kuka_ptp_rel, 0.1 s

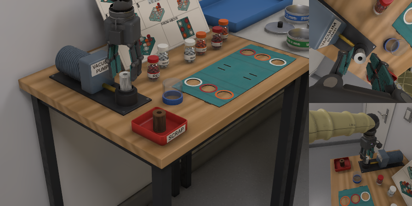R joints 113 4 50 59 -49 -73 -76, 933 49 103, 0 0 -100, -90 -44 0, 48. Torso joints 582. Camera -9 778 697, 65 -57 -51, -67 -74 -3

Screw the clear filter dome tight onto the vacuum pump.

PTP_REL {A1 1.02, A2 0.93, A3 0.10, A4 1.53, A5 -0.03, A6 0.02, A7 -0.89}
GRIP(55.0)
